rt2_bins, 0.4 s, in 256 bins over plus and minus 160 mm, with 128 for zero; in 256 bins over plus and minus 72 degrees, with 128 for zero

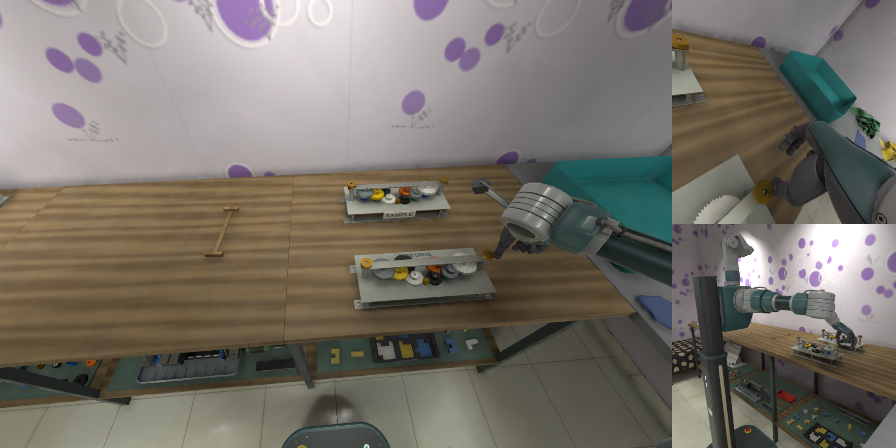R 448 -430 111, 0 0 -100, 46 -89 0, 41, tips 13 24 123, 24 81 125, 6 80 125, -10 41 66, -21 39 59. Base. Camera 131 -12 589, 67 -5 -74, -7 -100 0

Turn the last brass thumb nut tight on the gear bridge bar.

0 130 143 128 128 128 128 107 130 122 128 128 128 128 128 128 128 128 128 128 128 128 128 128 128 128
